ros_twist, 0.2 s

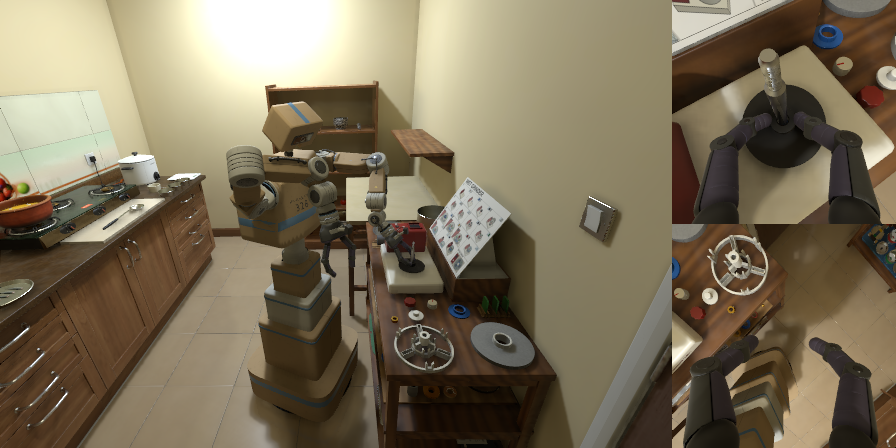R 399 -341 282, 31 -14 -94, -43 -90 0, 59, tips 0 -38 146, 0 38 147. L 534 70 93, 68 -8 -73, -13 -99 -1, 24, tips 0 19 145, 0 -21 146. Base. Camera 732 -1087 822, -38 82 -43, 91 41 -4

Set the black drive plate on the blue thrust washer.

right_twist: {linear: {x: 0.000, y: 0.000, z: 0.000}, angular: {x: 0.00, y: 0.00, z: 0.00}}
right_gripper: {position: 0.060}
right_thumb: {thumb_x: 0.000, thumb_y: 0.000, thumb_z: 0.000}
right_index: {index_x: 0.000, index_y: 0.000, index_z: 0.000}
left_twist: {linear: {x: -0.001, y: -0.002, z: -0.008}, angular: {x: 0.00, y: 0.00, z: 0.00}}
left_gripper: {position: 0.009}
left_thumb: {thumb_x: 0.000, thumb_y: 0.083, thumb_z: 0.060}
left_index: {index_x: 0.000, index_y: -0.105, index_z: 0.110}
cmd_vel: {linear: {x: 0.000, y: 0.000}, angular: {z: 0.00}}
